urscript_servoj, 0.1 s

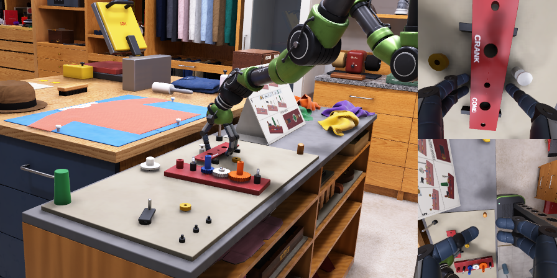R joints 25 -11 143 16 -98 160, 363 -323 324, -5 0 -100, -100 -4 5, 25, tips 0 -22 129, 12 21 131, -12 21 131. L joints -31 25 46 -29 -41 -132, 584 -39 33, -2 0 -100, 100 0 -2, 61, tips 0 40 146, 12 -38 147, -12 -38 147. Torso joints 823. Base. Camera -113 1282 480, 47 -84 -27, -87 -50 5
servoj([0.4341, -0.1909, 2.4966, 0.2786, -1.7094, 2.7958]) # right
rq_move(204) # right
set_thumb([0.000, -0.022, 0.129]) # right
set_index([0.012, 0.021, 0.131]) # right
set_middle([-0.012, 0.021, 0.131]) # right
servoj([-0.5369, 0.4441, 0.8063, -0.5102, -0.7146, -2.3081]) # left
rq_move(132) # left
set_thumb([0.000, 0.040, 0.146]) # left
set_index([0.012, -0.038, 0.147]) # left
set_middle([-0.012, -0.038, 0.147]) # left
set_torso([0.823])
set_base([0.000, 0.000, 0.0000])

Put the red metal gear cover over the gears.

set_thumb([0.000, -0.021, 0.130]) # right
set_middle([-0.012, 0.020, 0.131]) # right
rq_move(152) # left
set_thumb([0.000, 0.035, 0.146]) # left
set_index([0.012, -0.034, 0.147]) # left
set_middle([-0.012, -0.034, 0.147]) # left
set_base([0.000, 0.000, -0.0002])
